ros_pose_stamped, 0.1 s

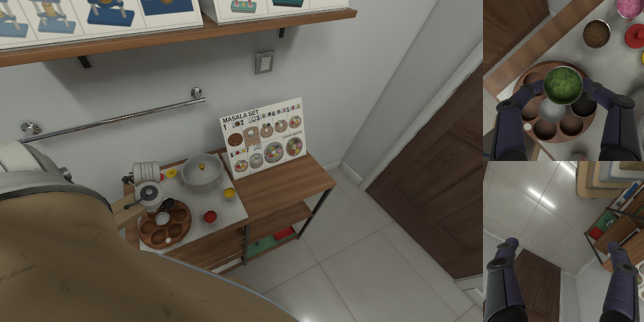R 302 -398 467, 0 0 -100, 0 100 0, 126, tips 0 -74 146, 0 74 147. L 177 528 106, -12 34 -93, 94 33 0, 48, tips 0 32 146, 0 -33 146. Base. Head 33 49. Camera 78 43 758, 55 36 -76, 55 -84 0
right_pose: {position: {x: 0.3023, y: -0.3978, z: 0.4673}, orientation: {x: 0.000, y: -1.000, z: 0.000, w: 0.001}}
right_gripper: {position: 0.1261}
right_thumb: {thumb_x: 0.0000, thumb_y: -0.0744, thumb_z: 0.1461}
right_index: {index_x: 0.0000, index_y: 0.0736, index_z: 0.1467}
left_pose: {position: {x: 0.1768, y: 0.5284, z: 0.1055}, orientation: {x: -0.570, y: -0.801, z: -0.106, w: 0.148}}
left_gripper: {position: 0.0482}
left_thumb: {thumb_x: 0.0000, thumb_y: 0.0322, thumb_z: 0.1458}
left_index: {index_x: 0.0000, index_y: -0.0326, index_z: 0.1462}
base: {forward: 0.0000, left: 0.0000, turn_left: 0.000}
head: {pan: 0.581, tilt: 0.857}

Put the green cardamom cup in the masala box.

right_pose: {position: {x: 0.3023, y: -0.3979, z: 0.4673}, orientation: {x: 0.000, y: -1.000, z: 0.000, w: 0.000}}
left_pose: {position: {x: 0.1764, y: 0.5295, z: 0.1021}, orientation: {x: -0.566, y: -0.804, z: -0.106, w: 0.148}}
left_gripper: {position: 0.0333}
left_thumb: {thumb_x: 0.0000, thumb_y: 0.0184, thumb_z: 0.1428}
left_index: {index_x: 0.0000, index_y: -0.0119, index_z: 0.1412}
head: {pan: 0.579, tilt: 0.857}
